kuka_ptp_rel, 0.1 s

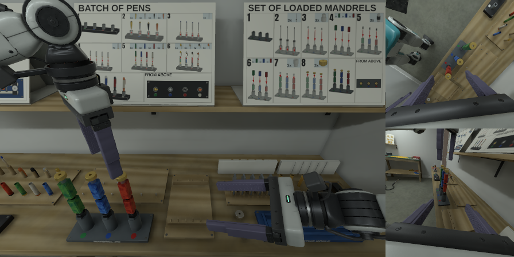R joints 114 52 -143 121 -131 -19 30, 422 -35 1000, 23 91 -34, 97 -24 0, 100. L joints 109 46 -83 100 107 -107 -163, 436 223 1113, 0 0 -100, 65 76 0, 100. Torso joints 374. Base. Head 4 31. Camera 160 6 1367, 85 6 -52, 7 -100 0

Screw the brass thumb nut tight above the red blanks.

L: PTP_REL {A1 1.65, A2 1.58, A3 -0.60, A4 0.04, A5 0.96, A6 -0.69, A7 2.99}
